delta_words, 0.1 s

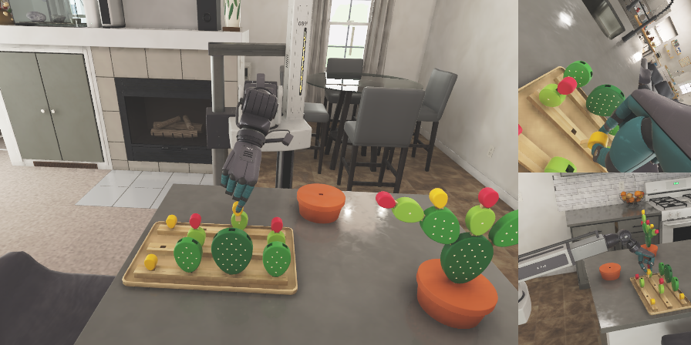R -35 385 640, -26 97 0, -4 -1 -100, 0, tips 15 35 121, 16 63 122, 7 33 70, -8 29 64, -17 31 56. Base. Camera 507, 1 43 90, 100 -2 0

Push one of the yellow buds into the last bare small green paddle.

R right 2 up 23 away 30 tipaway 0t502513495i501488497m500500500r499501499l501500501 B500500500
